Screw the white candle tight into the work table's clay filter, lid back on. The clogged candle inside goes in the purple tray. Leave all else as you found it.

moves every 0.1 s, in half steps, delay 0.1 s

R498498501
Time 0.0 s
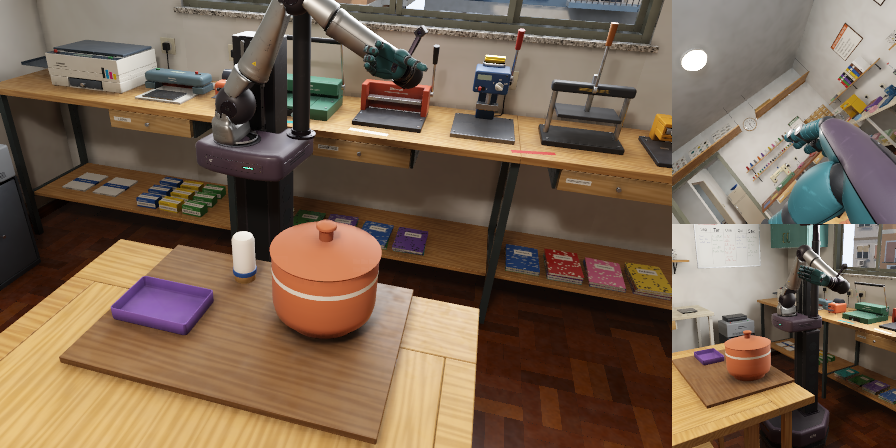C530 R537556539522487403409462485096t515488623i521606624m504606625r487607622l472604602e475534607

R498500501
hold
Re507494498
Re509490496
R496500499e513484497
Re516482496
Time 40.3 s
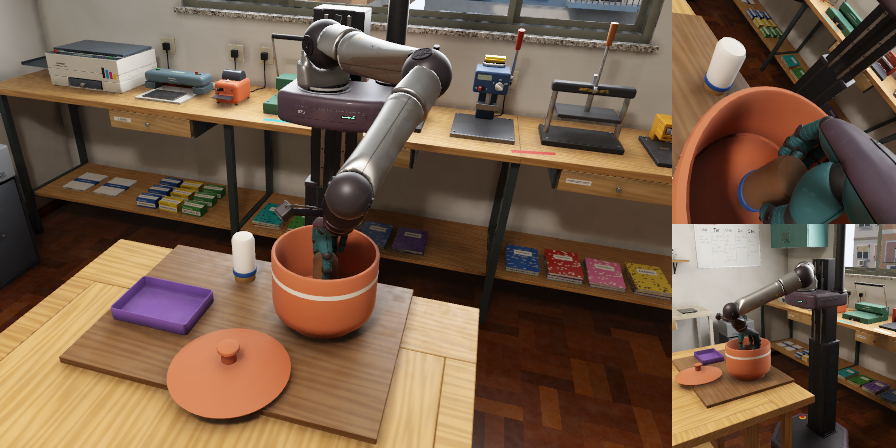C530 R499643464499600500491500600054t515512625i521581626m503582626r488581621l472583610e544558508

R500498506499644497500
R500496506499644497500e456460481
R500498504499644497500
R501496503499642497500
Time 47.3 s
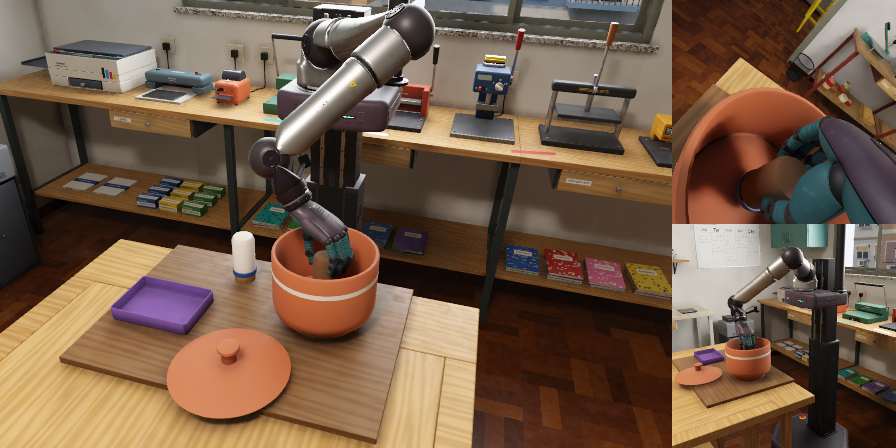C530 R500642466499600500597501475041t517519624i521574625m504576626r488570621l473571609e534540505

R493496497501358498500t498533490e490560486
R493498497501358498500
R495498496500358500500
R497498497500358500500
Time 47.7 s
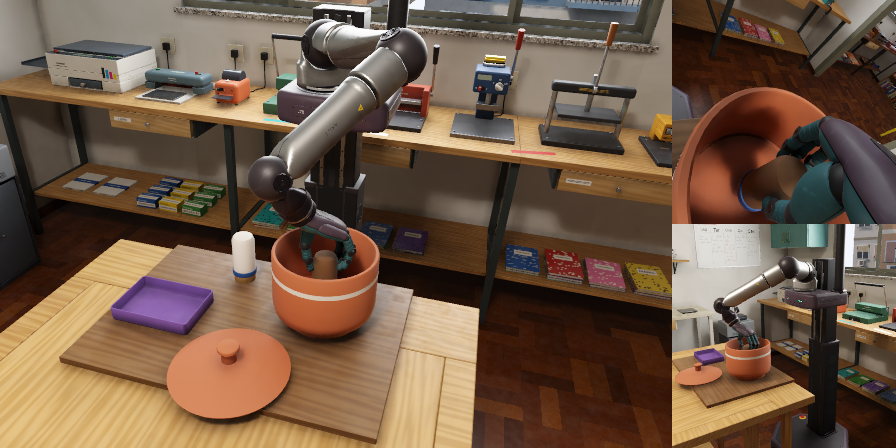C530 R499642465500600500584500554042t515519624i521575625m504577626r488570621l473571609e532549502

R498498495500358500500
R500498496500358500500
R501498496500358500500
R501498496499358502500t501532490m501487497r500496499
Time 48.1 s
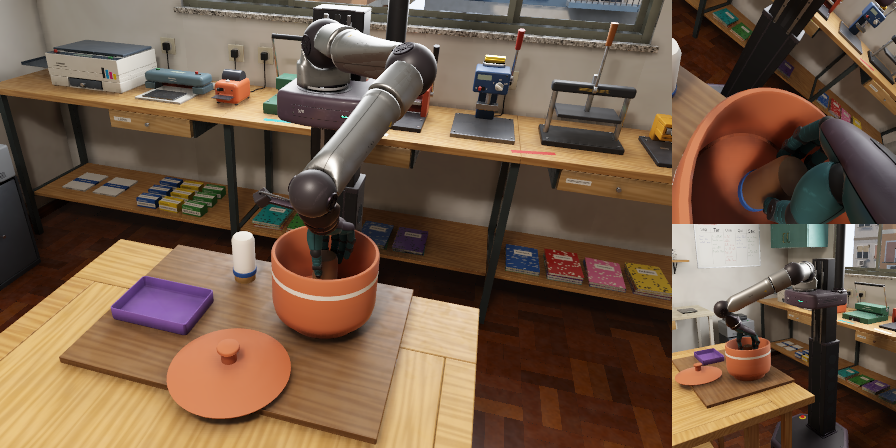C530 R498642465500600500519500598042t514519624i521575625m504577626r488570621l473571609e539556505

R503498497499356502500e604520577
R503496499499356502500
R503496499499356502500
R502496501499358502500
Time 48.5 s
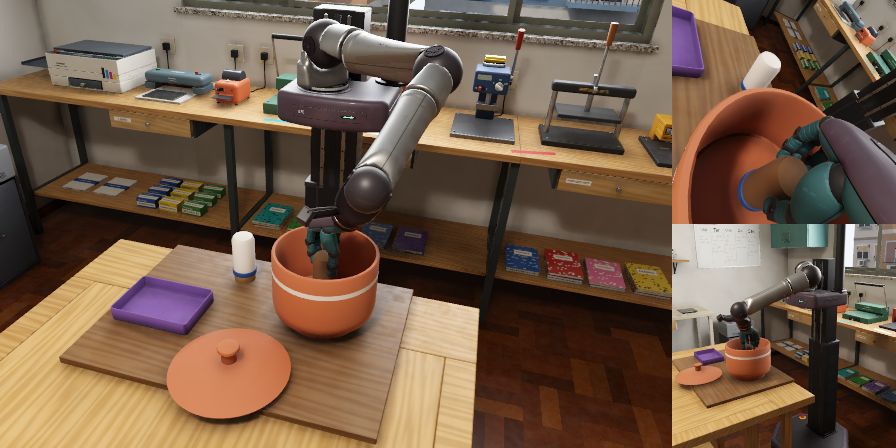C530 R499642464501600500441501581042t514519624i521575625m504577626r487569621l473571609e555558517

R504494501499358502500
R503492503499358502500
R501492503499358502500
R500492504499362502500
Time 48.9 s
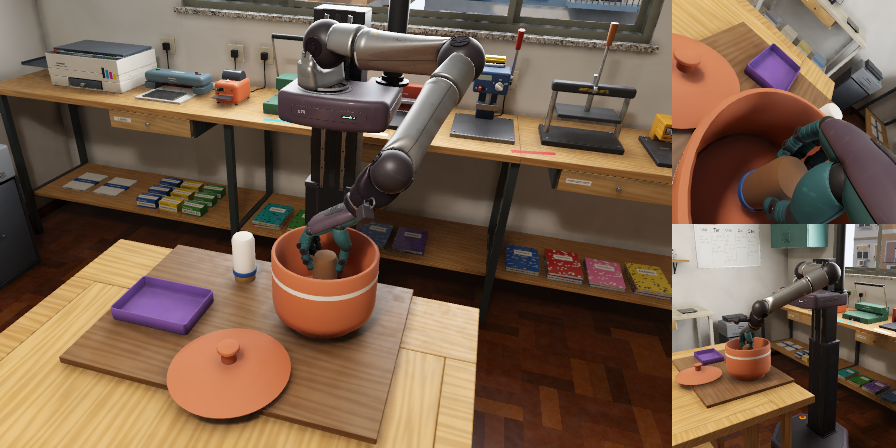C530 R500642463501600500401501513042t514519624i521575625m504577626r487569621l473571609e568554533

R498492506497372501500
R500492506497410501500
R499492504
hold
